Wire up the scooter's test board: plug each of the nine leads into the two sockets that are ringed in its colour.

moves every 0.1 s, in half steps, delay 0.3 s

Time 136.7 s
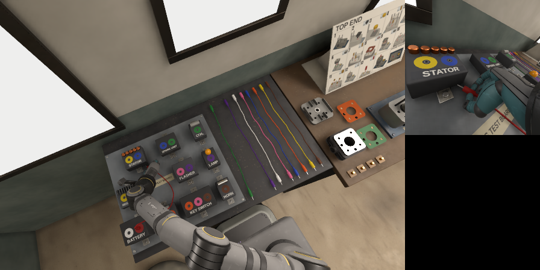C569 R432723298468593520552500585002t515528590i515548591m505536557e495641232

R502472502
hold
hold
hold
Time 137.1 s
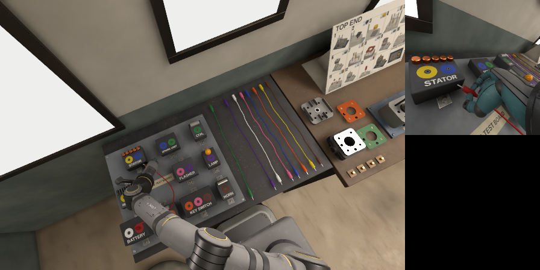C569 R432717298468593520552500585002t515528590i515548592m506536555e497638232

hold
R502488500500494498500
R504476497499484496500
R503452495500468492500
R503428495500454490500
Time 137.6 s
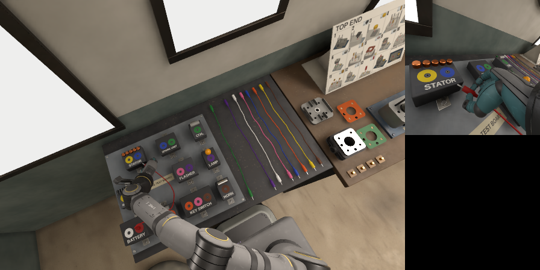C569 R432715298468593520552500585002t515528590i516548592m505537555e497637232

R504410491501440485500
R506400487503430483500t500505499m500500499
R508400478505424483500t500506498i501495497
R509404472507422482500i501494497
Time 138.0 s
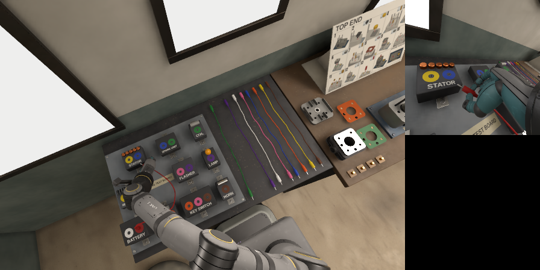C569 R432709297469594515540498592002t515528590i516548592m505537555e500630231

R510416467509422484500t500507497i501493496m500501499
R511430463511422484500t501508497i501492496
R512446457513420485500t501505498i501495498
R515460452518420488500t501504498i501496498
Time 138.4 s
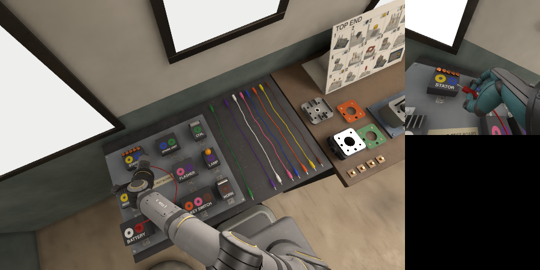C569 R433694293474596505500494600002t515528590i516548592m506537554e510617231

R516474448520422490500
R518482446523422493500
R517490444526424495500m500499501
R519496441528424498500
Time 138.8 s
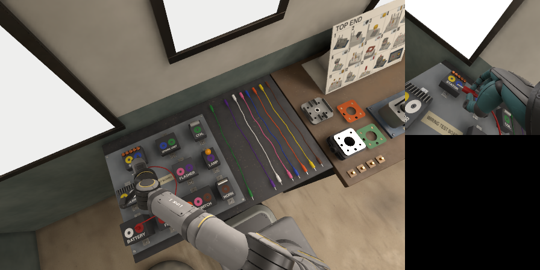C569 R435684287480598502457489590002t515528590i515547592m505538553e521608231

R519500439533426500500
R520502437535426503500
R520504437536428507500
R522508436539430511500
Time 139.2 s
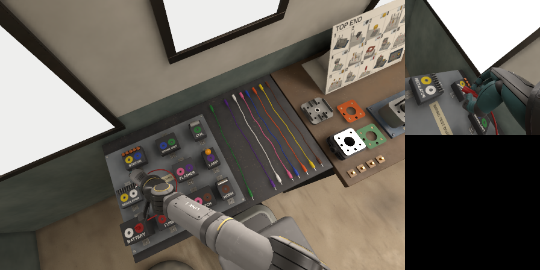C569 R438682278481598508423480561002t515528590i516547592m506537554e530603230

R521512441542434514500
R522516445545436520500
R519520451547440523500
R520526457551444529500
